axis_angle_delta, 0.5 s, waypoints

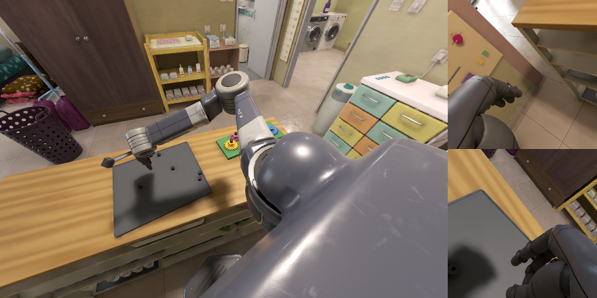R 573 -138 910, 0 0 -100, 99 -14 0, 13, tips 14 27 127, 25 69 129, 5 41 113, -10 40 66, -22 39 60. L 331 410 875, 0 0 -100, -87 -50 0, 96, tips 15 12 123, 21 -106 124, 4 -106 125, -13 -107 122, -28 -104 102. Base. Head -50 48. Camera 84 -60 1421, 43 -51 -74, -76 -65 0

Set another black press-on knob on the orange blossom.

right position: 0.0 0.0 0.0; gripper: 7.1; thumb: 0.1 -4.0 -0.4; index: -1.0 3.7 -0.5; middle: 0.1 0.2 -3.7; ring: 0.0 0.0 0.0; little: 0.0 0.0 0.0
left position: 0.0 0.0 0.0
base: 0.0 0.0 0.0
